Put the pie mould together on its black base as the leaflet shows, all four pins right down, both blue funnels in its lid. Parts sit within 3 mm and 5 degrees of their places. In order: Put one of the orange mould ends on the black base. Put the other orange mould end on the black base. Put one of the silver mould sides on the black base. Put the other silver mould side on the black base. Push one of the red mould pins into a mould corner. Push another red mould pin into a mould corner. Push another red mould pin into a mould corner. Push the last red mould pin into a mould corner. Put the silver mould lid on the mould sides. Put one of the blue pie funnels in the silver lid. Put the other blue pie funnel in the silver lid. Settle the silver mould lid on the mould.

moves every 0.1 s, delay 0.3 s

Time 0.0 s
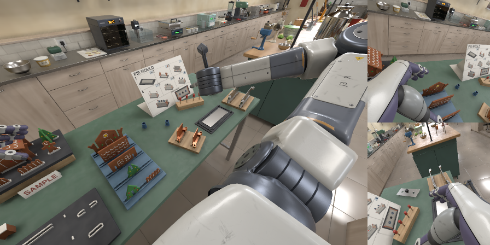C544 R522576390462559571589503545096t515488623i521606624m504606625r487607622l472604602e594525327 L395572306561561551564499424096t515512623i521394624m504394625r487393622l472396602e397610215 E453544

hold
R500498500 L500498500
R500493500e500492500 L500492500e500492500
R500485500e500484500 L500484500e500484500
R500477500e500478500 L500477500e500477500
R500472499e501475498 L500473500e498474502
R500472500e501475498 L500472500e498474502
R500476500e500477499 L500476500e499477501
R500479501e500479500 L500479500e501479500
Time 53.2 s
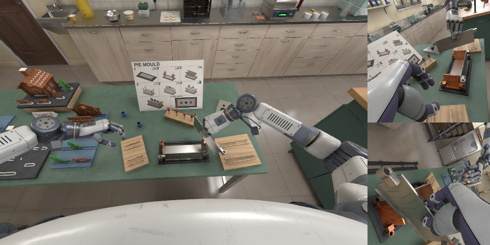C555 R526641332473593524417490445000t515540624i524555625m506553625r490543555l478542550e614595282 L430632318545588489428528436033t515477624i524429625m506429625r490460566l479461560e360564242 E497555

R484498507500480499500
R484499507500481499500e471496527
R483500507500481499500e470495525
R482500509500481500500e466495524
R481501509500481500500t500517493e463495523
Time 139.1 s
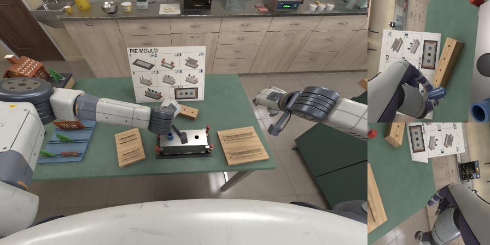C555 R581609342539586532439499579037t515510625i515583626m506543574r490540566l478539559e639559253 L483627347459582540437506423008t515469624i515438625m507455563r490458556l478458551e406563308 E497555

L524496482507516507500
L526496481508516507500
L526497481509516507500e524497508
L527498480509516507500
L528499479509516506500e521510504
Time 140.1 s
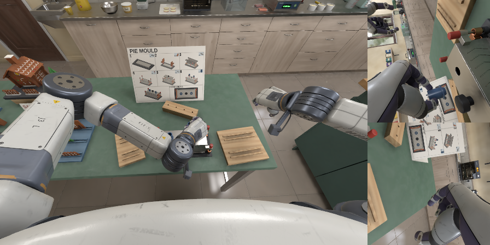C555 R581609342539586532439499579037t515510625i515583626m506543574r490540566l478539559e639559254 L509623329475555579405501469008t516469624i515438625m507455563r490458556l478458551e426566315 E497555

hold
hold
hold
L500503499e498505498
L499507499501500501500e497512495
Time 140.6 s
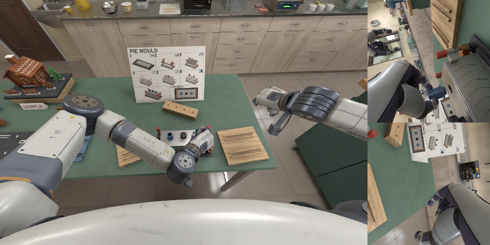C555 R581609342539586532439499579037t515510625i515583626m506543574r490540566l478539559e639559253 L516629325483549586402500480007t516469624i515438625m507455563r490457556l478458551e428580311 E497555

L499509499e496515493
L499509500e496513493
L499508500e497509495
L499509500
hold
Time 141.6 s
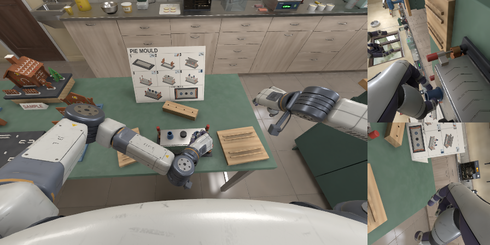C555 R581609342539586532439499579037t515510625i515583626m506543574r490540566l478539559e639559254 L515634325483548586402500480007t515469624i515438625m507455563r490457556l478458551e426586308 E497555

R496502493497496509500 L500497501
R495502489495493514500 L499494501496500500500
R495501488494492516500 L500493501491500499500t501490498i501509497
R495501489493492516500 L500493501486500499500t501494499i501505499
R495501490493492516500 L500493502483500499500l500500501
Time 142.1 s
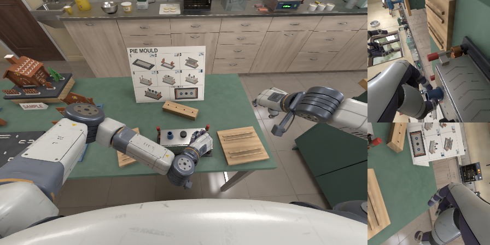C555 R580610340531590531436496577037t515510625i515583626m506543574r490540566l478539559e640556251 L515633324483548586402500480007t516469624i515438625m507455563r490457556l478458551e426586308 E497555

R496502491492492516500 L500493503482500499500m500500501
R497501492492493516500 L501493502483500499500i501507498r500500501
R496501492491493516500 L501494501487500499500e495485504
R496501492491493515500 L500497501493500499500
R495502492491492515500
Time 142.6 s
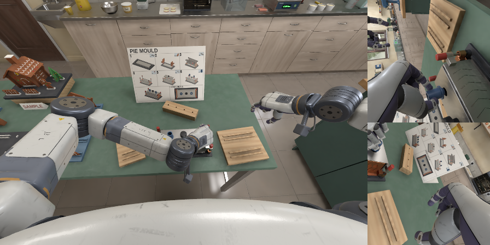C555 R576611334502598521428486568037t515510625i515583626m506543574r490540566l478539559e641547245 L515631325484569571402496481008t516469624i516437625m507455564r489457556l478458551e422580309 E497555

R495502492491492515500
R495502492490492515500
R494502492489492514500
R493503491489492514500
R493503489489492514500
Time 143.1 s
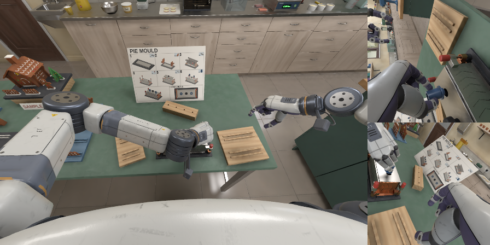C555 R574611330475597505425477562037t515510625i515583626m506543574r490540566l478539559e641548245 L515630325484575564402495481008t516469624i516438625m507455564r490457557l478458552e420577310 E497555

R494502490491494510500
R496501495496497505500
R499500499499499501500
hold
R500500500
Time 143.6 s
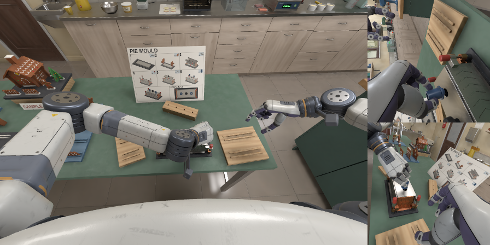C555 R570612324456588484423471557037t515510625i515583626m506543574r490540566l478539559e640554248 L515630325484575564402495481008t516469624i516438625m507455564r490457557l478458552e420577310 E497555

L500500500501500501500
L500502500505500502500
L500503499510500503500
L500505499512500503500
L500504500512500503500
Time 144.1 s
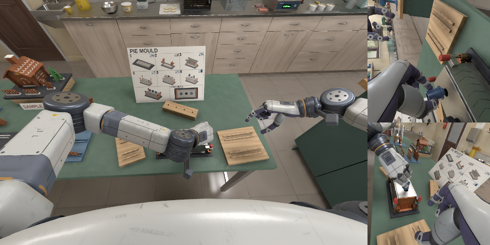C555 R570612324456588484423471556037t515510625i515583626m506543574r490540566l478539559e640554249 L515630325484574565402495481008t516469624i516438625m507455564r490457557l478458552e420577310 E497555

hold
hold
hold
hold
L500502500501500500500
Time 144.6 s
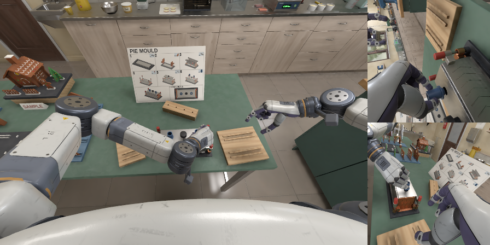C555 R570612324456588484423471556037t515510625i515583626m506543574r490540566l478539559e640554249 L515631325481562576402494480008t516469624i516438625m507455564r490457557l478458552e424580310 E497555

L500505500502500500500
L500506500
L500505500
L501505500
L500504500
L500503500t500494499l501501501
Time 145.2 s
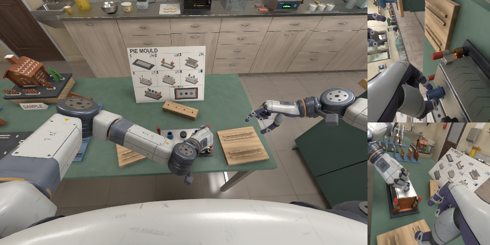C555 R570612324456588484423471556037t515510625i515583626m506543574r490540566l478539559e640554249 L515633325481561577402494480008t516469624i516438625m507455564r490457557l478458552e424582310 E497555

hold
hold
hold
Lt500497499i500503499
Lt501500500i500501500
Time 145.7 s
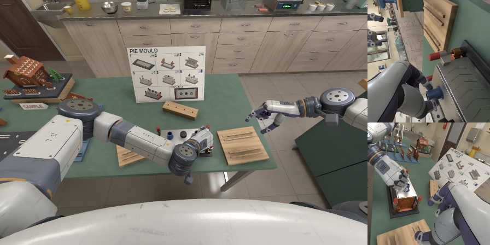C555 R570612325456588484423471556037t515510625i515583626m506543574r490540566l478539559e640554249 L515634325481561577402494480008t516469624i516438625m507455564r490457557l478459552e424583309 E497555

Lt500502500i500498500
Lt500504500i500496500
Lt500511500i500489500m500500502r500500502l500500502
Lt500513500i500487500m500502504r500502504l500500503
Lt500509500m500500506r500500504l500501503
Lm500500506r500502505l500500503
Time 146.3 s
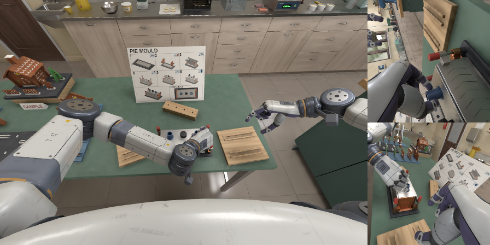C555 R570612324456588484423471556037t515510625i515583626m506543574r490540566l478539559e640554249 L515634325481561577402494480010t515471625i515436625m507455564r490457557l478459552e424583309 E497555

Lm500500506r500501505l501502503
Ll501501503
L500495500
L500487500l500500502e501491504
L499480500499498499500e501488505
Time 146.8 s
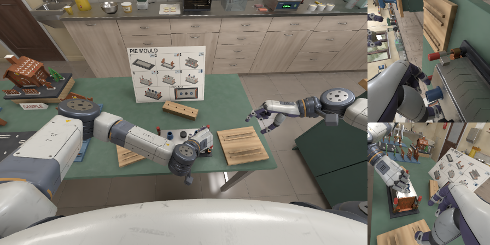C555 R570612324456588484423471556037t515510625i515583626m506543574r490540566l478539559e640554249 L515634325481561577402494480029t515484625i515423625m507456572r490460564l478460557e424583309 E497555

L497477501497494499500
L494480501494490498500l501500500
L492485502493486497500
L490491502492484496500
L489494502492483495500
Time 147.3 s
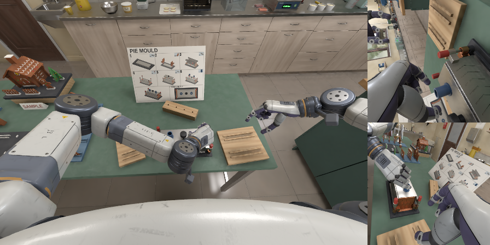C555 R570612324456588484423471556037t515510625i515583626m506543574r490540566l478539559e640554249 L515627325479562575403495477029t515484625i515422625m507457574r490460566l478461560e424579311 E497555

L488496502492483494500
L488497502492483494500e499506497
L489499503492483494500e499506497
L489500503493483493500e498507496
L488501502493483493500
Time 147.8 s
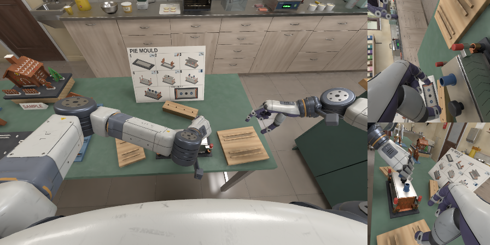C555 R570612324456588484423471556037t515510625i515583626m506543574r490540566l478539559e640554249 L509623326466574558412497453029t515484625i515422625m507457574r490460566l479461560e424581310 E497555

L487502502494483493500
L488506502495484493500
L491511502496486494500
L494511501497490496500
L498506501
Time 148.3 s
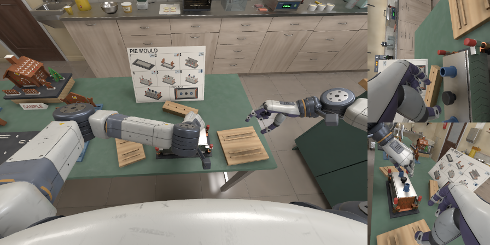C555 R570612324456588484423471556037t515510625i515583626m506543574r490540566l478539559e640554249 L503623326461585537430499429029t515484625i515422625m507457574r490460566l479461560e422586308 E497555

L499502501500499499500
hold
L500500499
hold
hold
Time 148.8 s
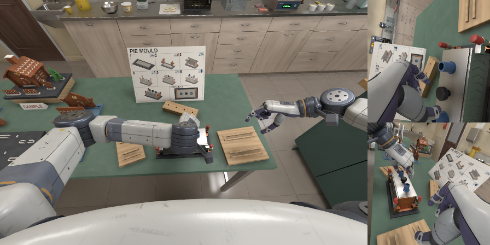C555 R570612324456588484423471556037t515510625i515583626m506543574r490540566l478539559e640554249 L500627326462588528440500420029t515484625i515422625m507457574r490460566l479461560e421590305 E497555

L501506500t500497500i500502500
L501511500500501501500t500492499i500507499m500500499r500500498l500500499
L501513499t500497500i500502500m499500500r501500500l500501500
L501512499t500501500l500500501
L500510500m500500501r500500501l500500501
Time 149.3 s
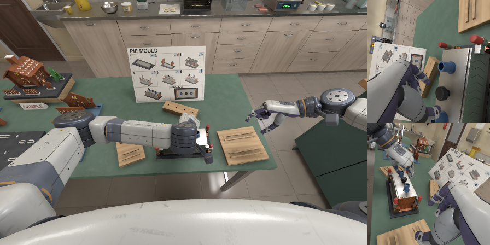C555 R570612324456588484423471556037t515510625i515583626m506543574r490540566l478539559e640554249 L500627326463588528440500420029t515484625i515422625m507457574r490460566l479461560e421590305 E497555

L500506501
L500503500
L500501500
hold
hold
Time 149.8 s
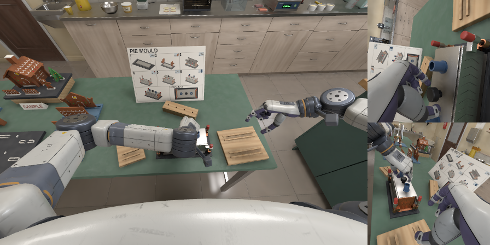C555 R570612324456588484423471556037t515510625i515583626m506543574r490540566l478539559e640554249 L500633326462588528440500420026t515481624i515425625m506457574r490460566l478461560e421592304 E497555

Lt500494500i500504500
hold
Li500504500
Lt500496500i500504500
Lt500496500i500504500
Lt500496500i500504500
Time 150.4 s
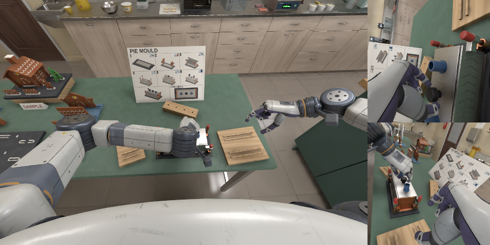C555 R570612324456588484423471556037t515510625i515583626m506543574r490540566l478539559e640554249 L500634326462588528440500420019t515477624i516428625m506457574r490460566l478461560e421592303 E497555

Lt500499500i500504500
Lt500501500i500505500
Lt500494499i500505499l500500499
Lt501485496i501512496m500500497r500500497l501500497
Lt502476492i503519493
Lt502476492i503520493m500500497r500500497l501499497
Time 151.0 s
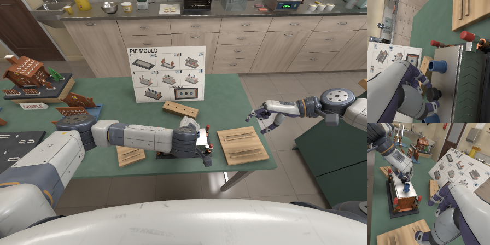C555 R570612324456588484423471556037t515510625i515583626m506543574r490540566l478539559e640554249 L500634326462588528440500420014t515474625i516433626m506457574r490460566l478461560e421592303 E497555

Li503521493m500500497r500500497l501500497
Lm500500497r500500497l501500498
Lm500500497r500500497l500500498
L500498499m500500497r500500497l500500498
L500498498
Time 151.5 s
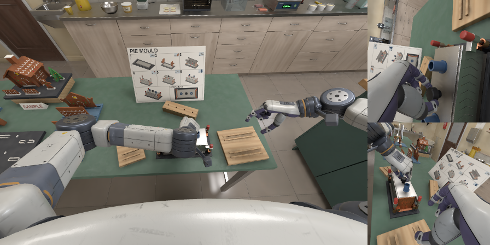C555 R570612324456588484423471556037t515510625i515583626m506543574r490540566l478539559e640554249 L500634326462588528440500420011t515472624i516435625m507456571r490460562l479460556e421592303 E497555

L501498497m500500497r500499498l500499498
L501499497
L501501498m500500497r500499498
hold
Lm500499498r499499499l500499499
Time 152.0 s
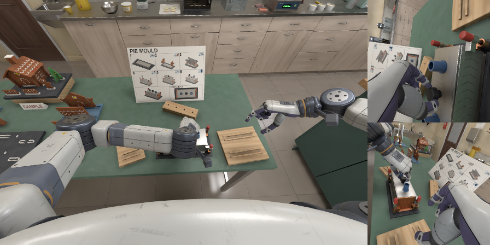C555 R570612324456588484423471556037t515510625i515583626m506543574r490540566l478539559e640554249 L500633326462588528440499420011t515472624i515434625m507456567r490460559l479461553e421593303 E497555

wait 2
Lt501488497i502511497
Lt500499500i500501500m500501500r501500500l500501500
Lt500502500i500498500
Lt500504500i500496500
Lt500511500i500490500m500500503r500501502l501500502
Lt500511500i500490500m500501506r500503503l501501503
Lt500507500m500501507r499501506
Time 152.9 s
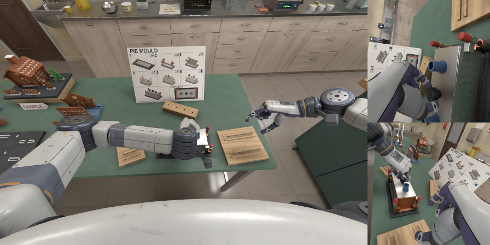C555 R570612324456588484423471556037t515510625i515583626m506543574r490540566l478539559e640554249 L501634325462588528440500420014t515473624i515433625m507456563r491458557l478459551e421593303 E497555

Li500498500m500500506l500501505
Lm500499505r500500503
Lm500499504r500500502l500500503
L500496500r500500502l500500502
L500488500r500500502e500493504
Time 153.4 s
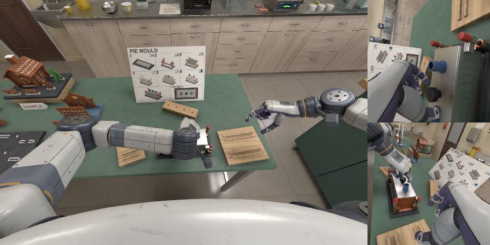C555 R570612324456588484423471556037t515510625i515583626m506543574r490540566l478539559e640554249 L501634325462588528440500420030t515484624i515422625m507457571r490460563l479461556e421593303 E497555

L493480501r500500502e493488505
L480474502l501500501e481484502
L464475503e464483496
L451479505e450481487
L444484505e442481479
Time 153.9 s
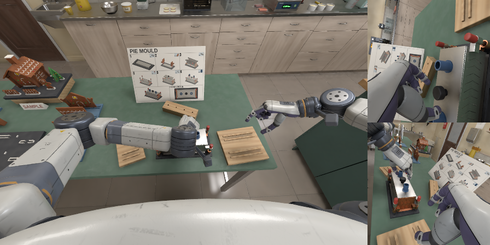C555 R570612324456588484423471556037t515510625i515583626m506543574r490540566l478539559e640554249 L499628325462588528440500420030t515484624i515422625m507456574r490460565l478461559e421591304 E497555

L441486506e439479471
L441489506500500500500e440478464
L441489506e443475458
L441490506e446473453
L441489506
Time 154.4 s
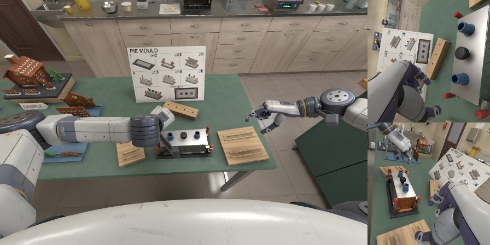C555 R570612324456588484423471556037t515510625i515583626m506543574r490540566l478539559e641554249 L473619328462588528440500420030t515484624i515422625m507456574r490460566l479461560e396581297 E497555

L440490506
L441490506
L441490506
L443489506
L450491505
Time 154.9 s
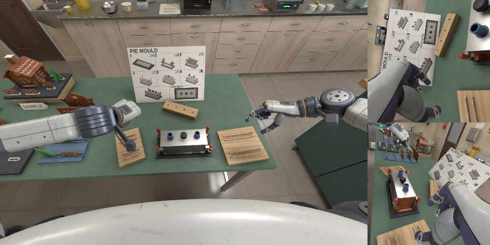C555 R570612324456588484423471556037t515510625i515583626m506543574r490540566l478539559e640554249 L447614330463588528439500420030t515484624i515422625m507456574r490460566l479461560e370568272 E497555

L459493504
L473495503
L488498502
hold
hold
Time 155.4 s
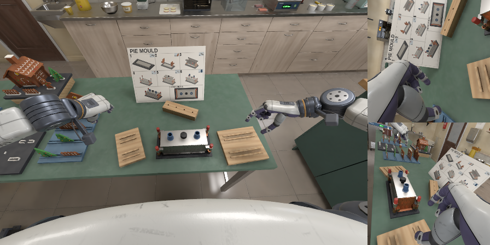C555 R570612325456588484423471556037t515510625i515583626m506543574r490540566l478539559e640554249 L420609333462588528439500420030t515484624i515422625m507456574r490460566l479461560e360557248 E497555

L500500500
hold
hold
hold
hold
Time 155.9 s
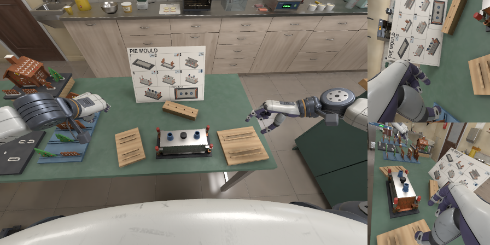C555 R570612324456588484423471556037t515510625i515583626m506543574r490540566l478539559e640554249 L417609333462588528439500420030t515484624i515422625m507456574r490460566l479461560e359556245 E497555

hold
hold
hold
hold
hold
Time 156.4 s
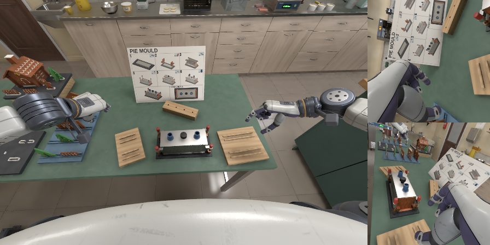C555 R570612324456588484423471556037t515510625i515583626m506543574r490540566l478539559e640554249 L417609333462588528440500420030t515484624i515422625m507456574r490460566l479461560e359556245 E497555

done
